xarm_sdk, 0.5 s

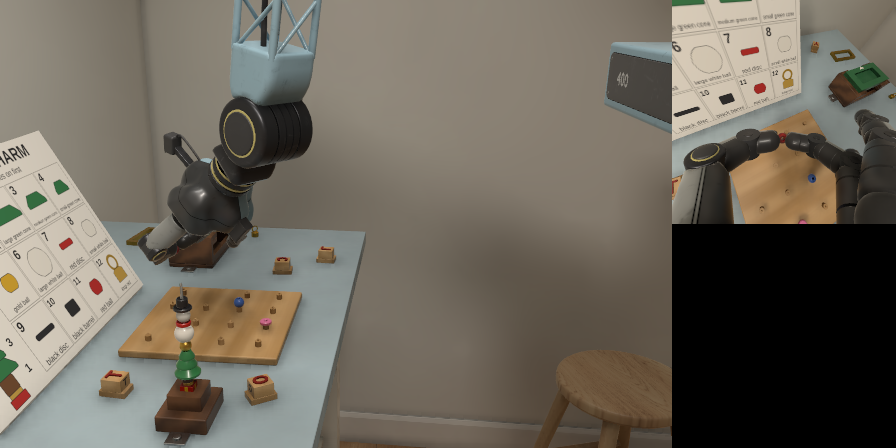R 752 -126 926, 56 -45 -70, -54 -83 10, 6, tips 0 -17 158, 30 100 174, 0 12 160, -30 99 174. Base. Camera 482 778 1261, 4 -95 -31, -100 -4 0
arm.set_servo_cartesian([751.7, -125.5, 925.7, 172.2, -45.1, -27.6])
arm.set_gripper_position(31)
arm.move_thumb(0.0, -17.3, 158.0)
arm.move_index(30.3, 99.6, 173.9)
arm.move_middle(0.0, 11.5, 160.1)
arm.move_ring(-30.3, 99.1, 173.9)
base.move(0.0, 0.0, 0.0)

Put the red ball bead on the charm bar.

arm.set_servo_cartesian([728.1, -17.5, 974.3, 172.9, -44.4, -6.2])
arm.set_gripper_position(0)
arm.move_thumb(0.0, -13.9, 156.4)
arm.move_index(30.3, 97.2, 175.3)
arm.move_middle(0.0, 6.2, 157.4)
arm.move_ring(-30.3, 98.2, 174.6)
